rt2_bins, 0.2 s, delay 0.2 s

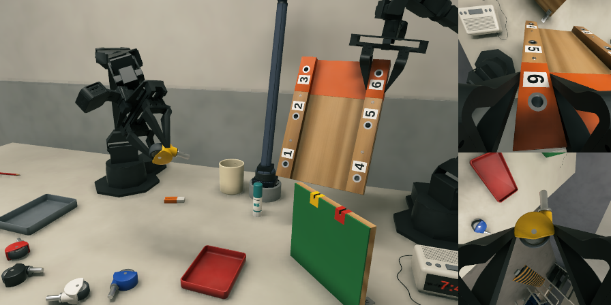R 425 -109 275, 39 58 -72, 25 68 69, 46. L 129 274 370, 1 -11 -99, -18 -98 10, 37. Camera 945 216 469, -89 -32 -32, -33 94 -1

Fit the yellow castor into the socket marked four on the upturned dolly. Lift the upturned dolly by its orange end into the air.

0 121 136 123 128 127 127 116 132 117 148 119 121 102 157
